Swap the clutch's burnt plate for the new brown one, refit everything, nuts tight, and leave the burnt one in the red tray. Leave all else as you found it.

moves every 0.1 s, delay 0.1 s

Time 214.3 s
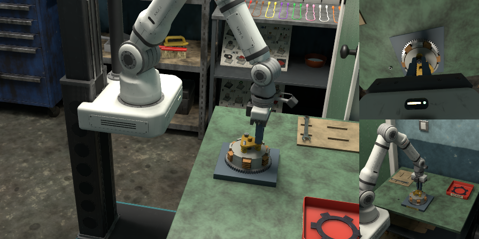C529 R561698568501600500467500406012e512569603

hold
hold
hold
hold
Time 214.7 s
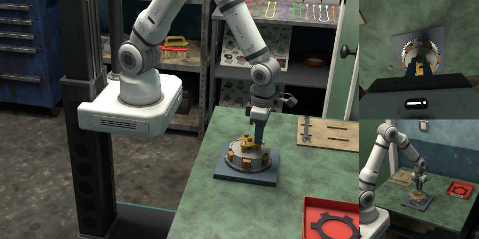C529 R561698569500600500467500406016e511569603

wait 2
R500493499500499500506
R500487501500495500500
R498484510500477500500
R496486521500458500500
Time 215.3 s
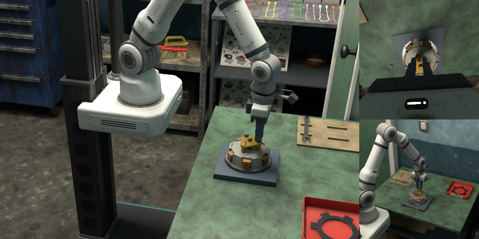C529 R561694569501600500472500404021e510568604

R495491532500446500500
R495496539500441500500
R494499543500439500500
R493500544501438500500
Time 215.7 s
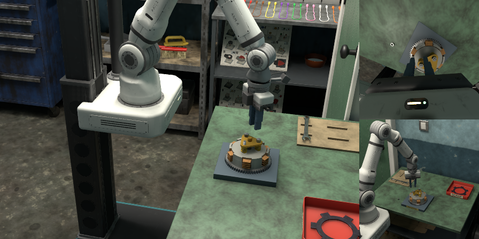C529 R559691582500600499547499412022e506564611

R493500543501439500500
R493501542501439500500
R494506538500439500500
R495512531500439500500
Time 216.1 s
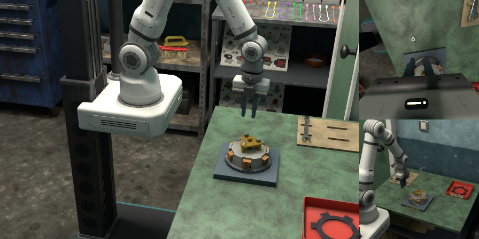C529 R557692600500600500598500479022e503561620

R497520522501439500500
R498528515501438501500
R499535508501438500500
R499539503500441500500
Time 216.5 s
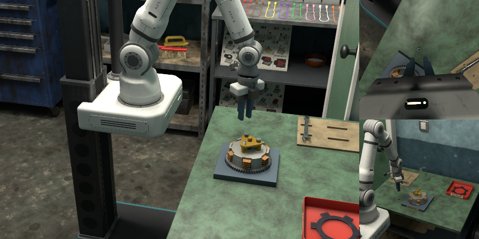C529 R555701608500600500579500561022e508563622

R499534500500452500500
R499524500500466500500
R500512500500482500500
hold
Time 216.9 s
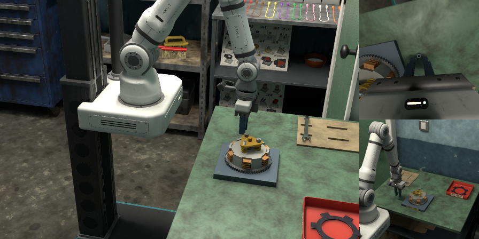C529 R555714609500600500530500595022e520570619

R500500500500499500500
hold
R500499500
R500500500
R500504500
R499509501
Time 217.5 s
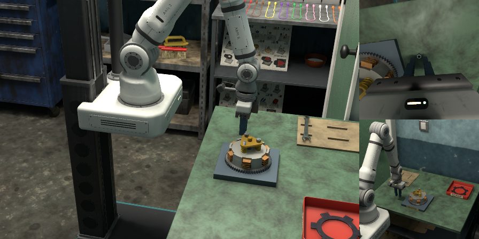C529 R555714609500600500528500596022e521570619

R499513500
R499515500
R500513500
R500509500
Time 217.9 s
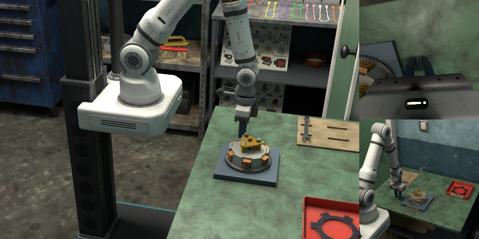C529 R555719609500600500528500596022e525573618

R500504500
hold
hold
R500500500500500499478
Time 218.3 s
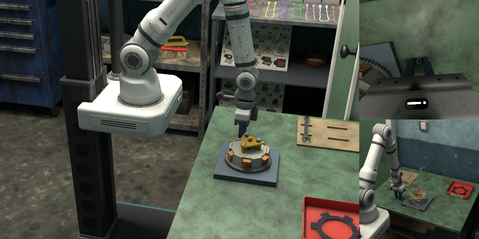C529 R555721609500600500528500596022e527575617

hold
R499500500500500500500
hold
hold
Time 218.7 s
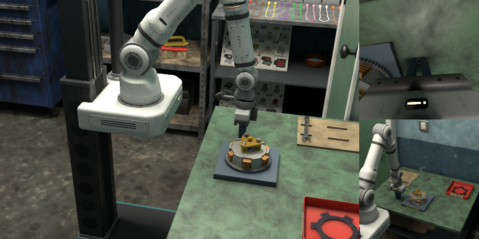C529 R555721609500600500528500596012e527575617

hold
R500490500500495500500
R500477500500487500500
R501459500500470500500
R500448499500453500500
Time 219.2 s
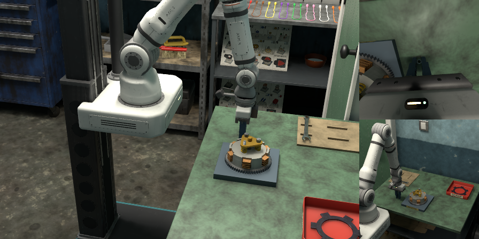C529 R555717609500600500520500598012e523572618

R500445493501442500500
R498452484501439500500
R497467469500439500500
R496481457500440500500
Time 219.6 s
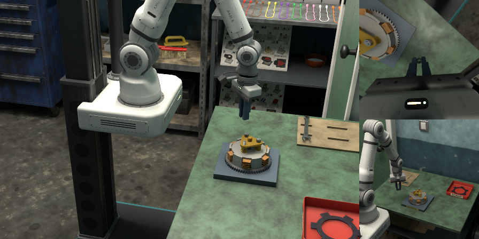C529 R555696606501600501448500586012e505561622

R495492448500442500500
R494498443499443500500
R493501442499443500500
R494501442499443500500
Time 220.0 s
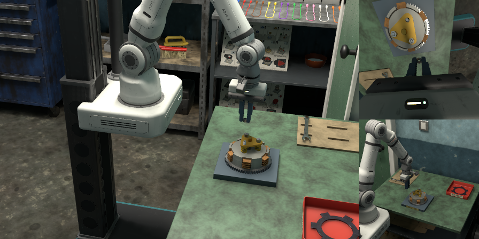C529 R552691586500600501402500521012e501561615

R495504451500453500500
R496507466499468500500
R498507483499483500500
R499504494
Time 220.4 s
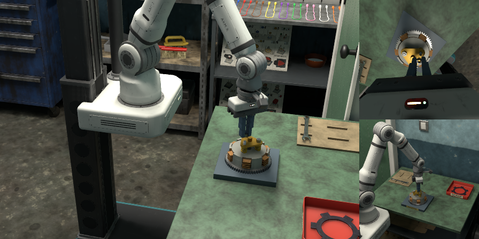C529 R550693567500600501410500457012e503564605

hold
hold
hold
R500503501
R500506501
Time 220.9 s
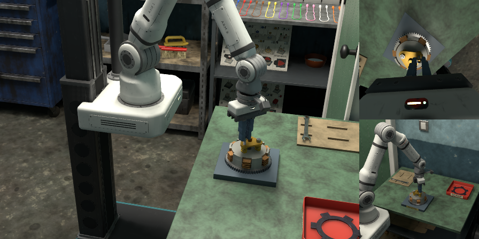C529 R550694565500600500412500452012e504565604

R500508500
R500509500
hold
hold
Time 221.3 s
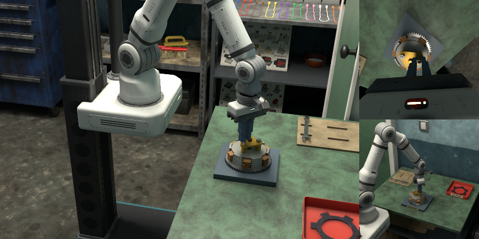C529 R550695565500600500412500452012e504565603

hold
R501503500
R501498500
R500497500
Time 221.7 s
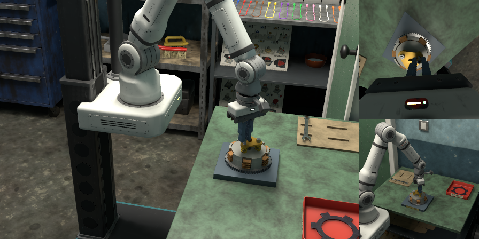C529 R550695565500600500412500452012e504566603

R499497500
hold
hold
R501502500
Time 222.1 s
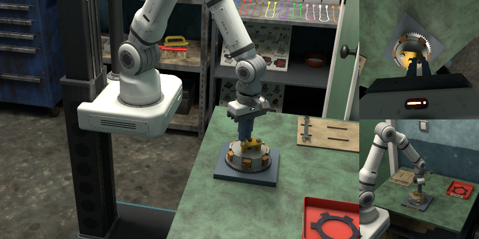C529 R550694565500600500412500452012e504565604

R501504500
R501506499
R500507499
hold
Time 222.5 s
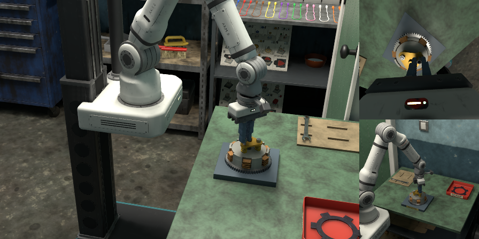C529 R550696565500600500412500452012e505566603

hold
hold
R500501501500513500500
R500501501500528500500
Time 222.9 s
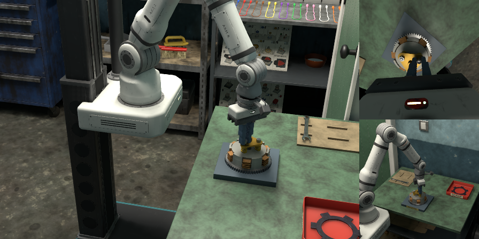C529 R550697565500600500412500452012e505566602

R500501501500544500500
R500501501500553500500
R500501501500558500500
R500501501500559500500
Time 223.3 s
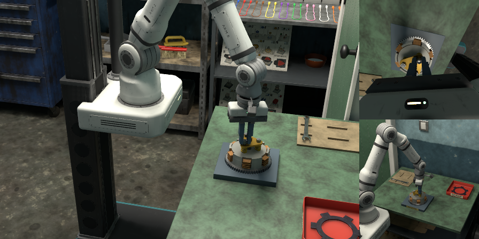C529 R550697565500600500400500504012e505566602

R500501501500560500500
R500501501500560500500
R500501501500559500500
R500501501500559501500
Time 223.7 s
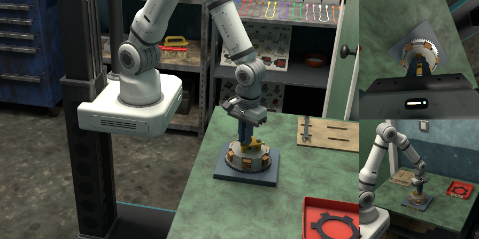C529 R550697565501600500436500577012e505566602

R500501500500559501500
R500501500500559501500
R500501500500559500500
R500501500500559500500
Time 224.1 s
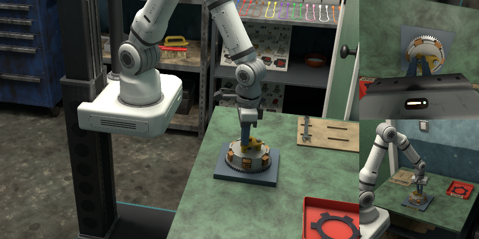C529 R550697565500600500513500599012e505566602

R500501500500560500500
R500501500500560501500
R500501500500559501500
R500501500500559500500
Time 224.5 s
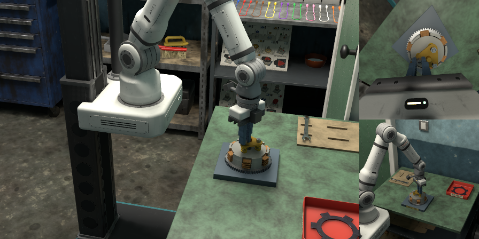C529 R550697565500600500582500557012e505566602

R500501500500559500500
R500501500500559500500
R500501500500559500500
R499501500500559500500
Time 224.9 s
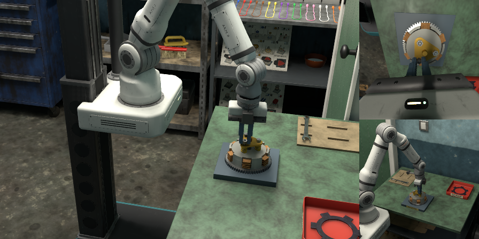C529 R550697565500600500598500479012e505566602

R499501500500559500500
R499501500500557500500
R499501500500550500500
R499501500501539500500
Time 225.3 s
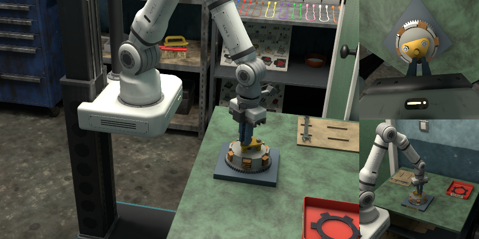C529 R550697565500600500551499414012e505566602

R499501500501523500500
hold
hold
hold
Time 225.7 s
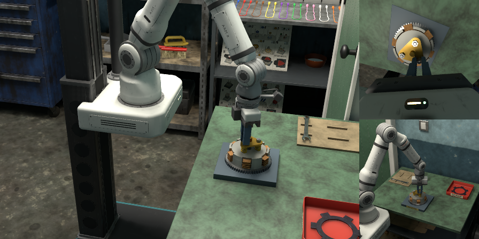C529 R550697565501600500516500401012e505566602

R499501500500500500510
R499501500500500500504
hold
hold
R500497500500493500500
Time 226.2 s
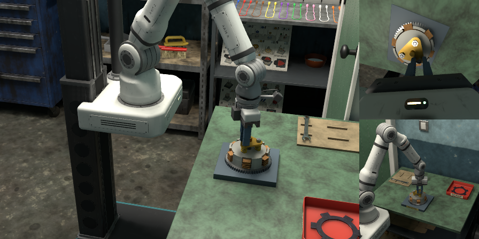C529 R550697565500600500516500401016e505566602

R500492500500481500500
R500491500500466500500
R500494500500453500500
R500498500500445500500
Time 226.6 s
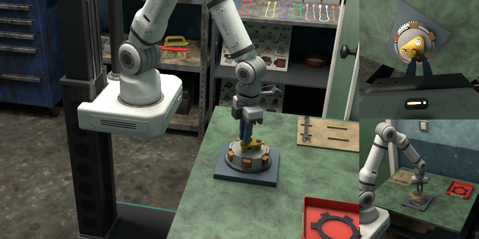C529 R550695565500600500540500408016e504566603

R500499500500441500500
R500500500500440500500
R500500500500441500500
R500500500500441500500
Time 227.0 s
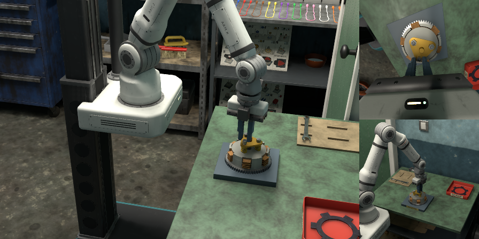C529 R550694565500600500594500465016e504565604

R500500500500440500500
R500500500501440500500
R500500500501441500500
R500500500500441500500
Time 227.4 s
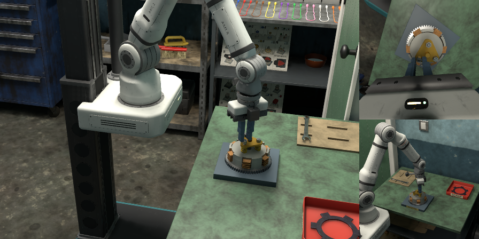C529 R550694565500600500588500547016e504565603

R500500500500441499500
R500500500500440500500
R500500500500440500500
R500500500500441500500
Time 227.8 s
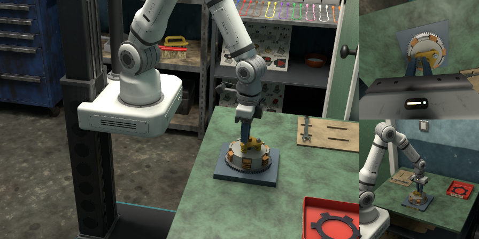C529 R550694565500600500525500597016e504565603

R499500500500441500500
R499500500500441500500
R500500500500440500500
R500500500500440500500
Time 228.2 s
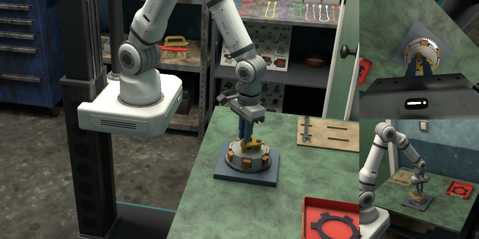C529 R550694565500600500445500583016e504565603

R500500500501441500500
R500500500501441500500
R500500500500441499500
R500500500500441499500
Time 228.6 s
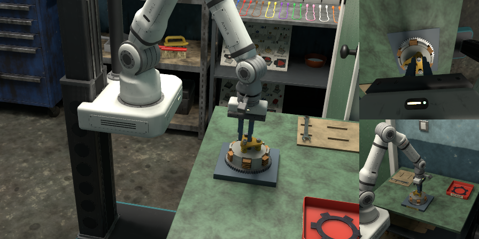C529 R550694565500600500401500515016e504566603

R500500500500443500500
R500502500500456500500
R500507500500476500500
R499508500500492500500
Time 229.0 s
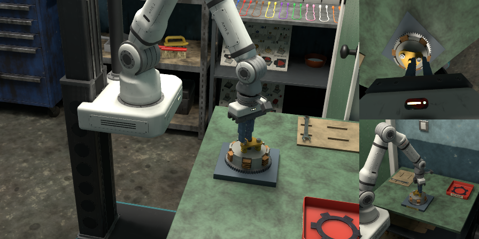C529 R550695565500600500418500442016e504566603

hold
R500501500
hold
hold
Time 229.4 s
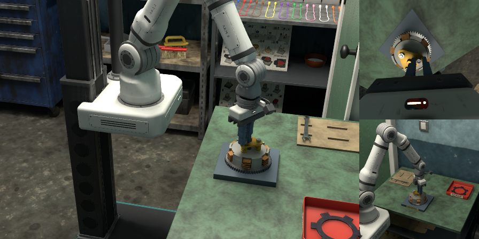C529 R550697565500600500423500437016e505566602

R500500500500500500484
hold
hold
hold
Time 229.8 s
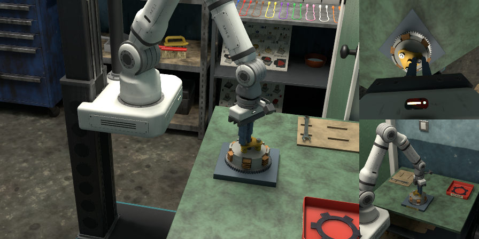C529 R550697565500600500423500437012e505566602

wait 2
R500500500500514500500
R500500500500531500500
R500500500500546500500
R500500500500555500500
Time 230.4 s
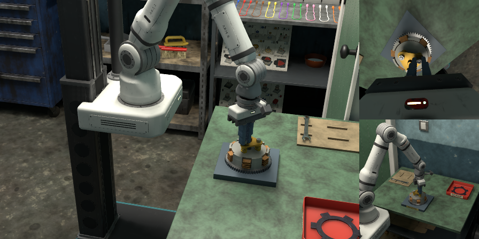C529 R550697565500600500412500453012e505567602

R500500500500559500500
R499500500500560500500
R499500500500561500500
R499500500500561501500
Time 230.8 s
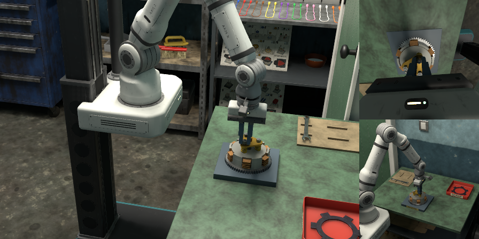C529 R550697565501600500405500531012e505566602

R499500500500561501500
R499500500500560501500
R499500500500560501500
R499500500500561501500
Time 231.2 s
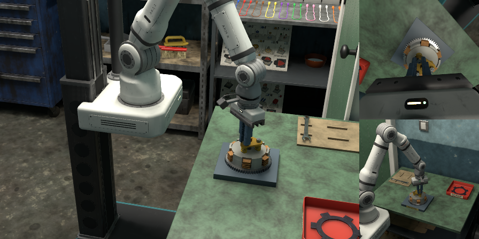C529 R550697565501600500461500592012e505566602

R499500500500561501500
R499500500500561501500
R499500500500560501500
R499500500500560500500
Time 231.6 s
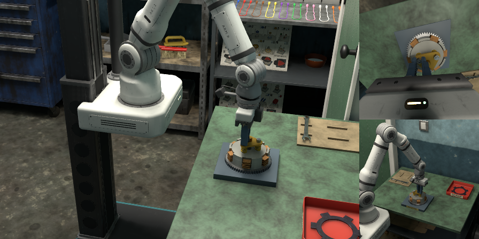C529 R550697565500600500544500590012e505567602

R499500501500561500500
R499500501500561501500
R499500501500561501500
R499500501500561500500
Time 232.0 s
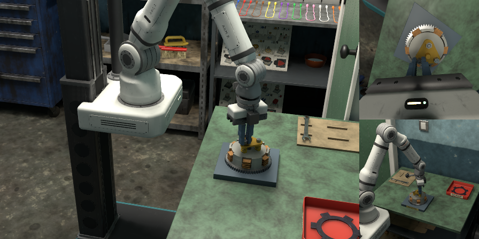C529 R550697565500600500597500525012e505567602

R500500501500561500500
R500500501500560500500
R500500501500560500500
R500500501500559500500
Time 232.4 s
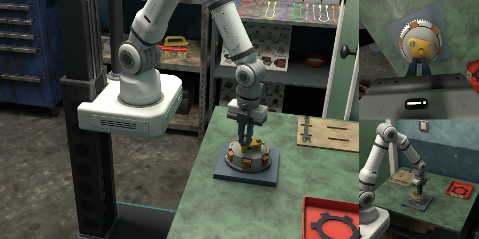C529 R550697565500600500583500444012e505567602

R500500501500552500500
R500500501500541500500
R500500501500524500500
hold
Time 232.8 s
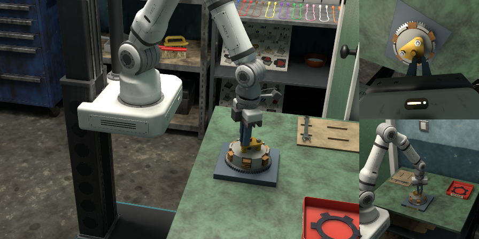C529 R550697565500600500524500403012e505567602

hold
hold
R500500501500500500510
R500500501500500500504
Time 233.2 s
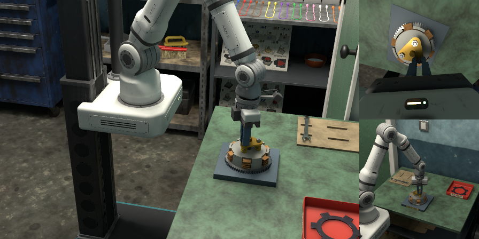C529 R550697565500600500516500401012e505567602

hold
hold
hold
hold
R500497499500493500500
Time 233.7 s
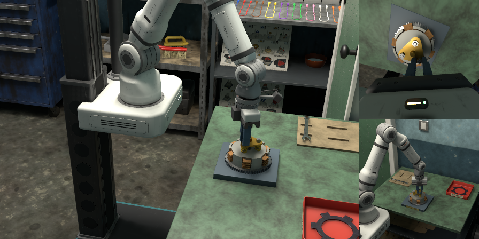C529 R550697565500600500516500401016e505567602

R500492499500482500500
R500490500500467500500
R500493500500453500500
R500497500500444500500
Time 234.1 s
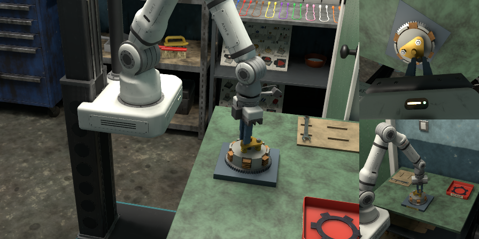C529 R550695565500600500539500408016e504566603

R500499500500441500500
R500500500501441500500
R500500500501440500500
R500500500500440500500
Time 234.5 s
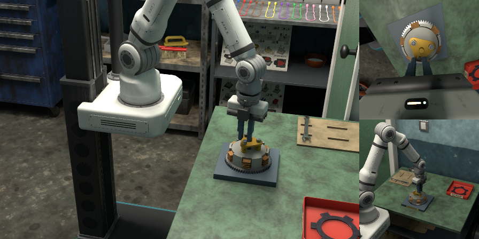C529 R550694565500600500594500465016e504565604

R500500500500440500500
R500500500500440500500
R500500499500440500500
R500500500500440499500
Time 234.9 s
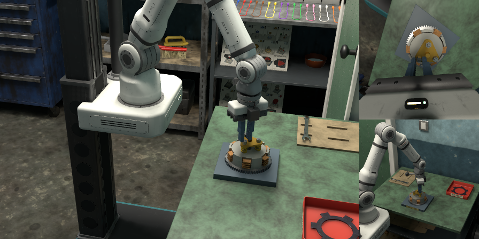C529 R550694565500600500588500547016e504565603

R500500500500440500500
R500500500500441500500
R500500500500440500500
R499500500501440500500
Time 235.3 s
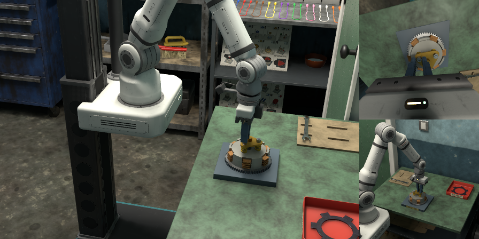C529 R550694565500600500524500597016e504565603

R499500500500440500500
R500500500500440500500
R500500500500440500500
R500500500500440500500
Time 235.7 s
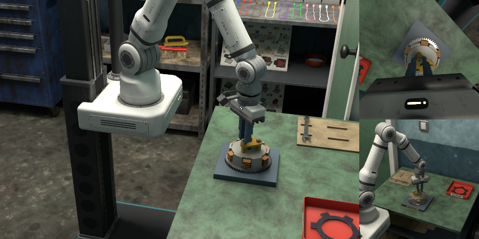C529 R550694565500600500443500582016e504565603

R500500500500440499500
R500500500500440499500
R500500500500441500500
R500500500500442500500
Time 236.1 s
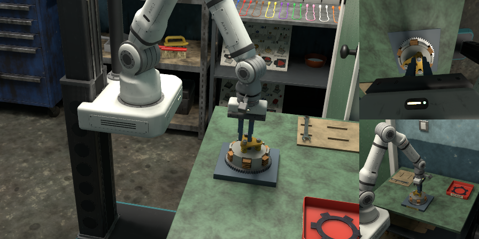C529 R550694565501600500401501512016e504565603

R500500500500444500500
R499502500500457500500
R499508500500478500500
R500509501500493500500
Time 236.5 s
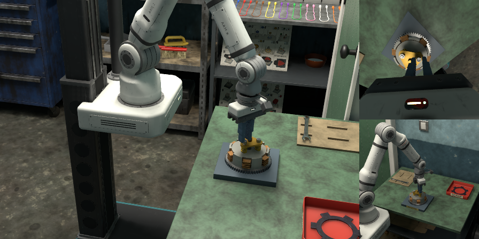C529 R550695565500600500419500441016e504566603

R500506500
R500501500
hold
hold
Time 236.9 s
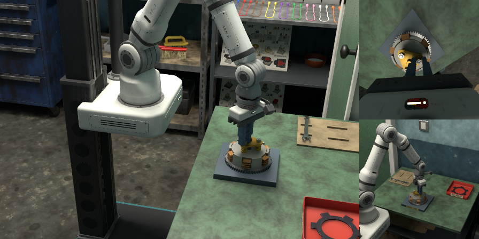C529 R550697565500600500423500436016e506567602

R500500500500500500484
hold
hold
hold
hold
